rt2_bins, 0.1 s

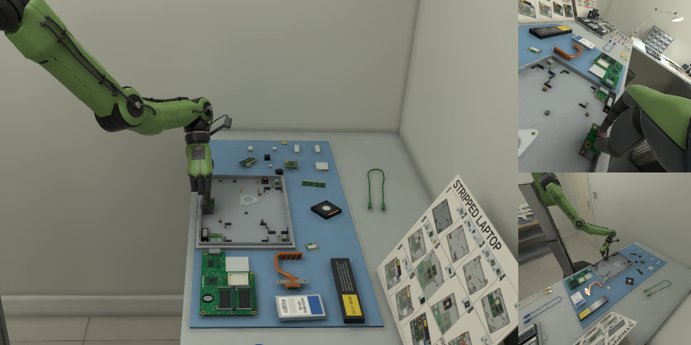R 368 -469 58, 1 -9 -100, -95 -30 2, 4, tips 15 33 124, 16 59 125, 7 45 65, -10 42 57. Base. Camera -1039 -953 978, 84 21 -49, 26 -97 4

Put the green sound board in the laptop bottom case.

0 129 129 126 129 126 126 255 128 128 128 128 128 128 128 128 128 128 128 128 128 128 128
